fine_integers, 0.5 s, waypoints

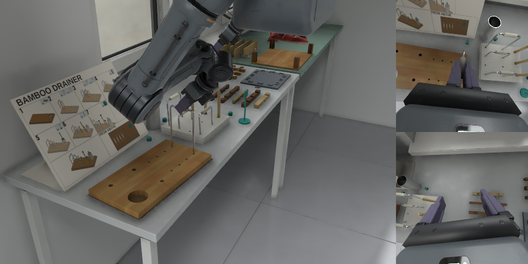R 430 -499 1035, 63 13 -77, 21 -98 0, 84. L 316 -38 985, 65 -6 -76, -11 -99 -2, 12. Base. Camera -256 928 1483, 42 -78 -46, -88 -47 0
42950,-49937,103544,-28698,-3005,-10451,8400,31572,-3751,98451,29186,-1628,10894,1182,0,0,0

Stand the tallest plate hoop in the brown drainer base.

42961,-49937,103546,-28697,-3004,-10448,8400,31603,-3723,97299,29180,-1635,10900,0,-2,-2,0
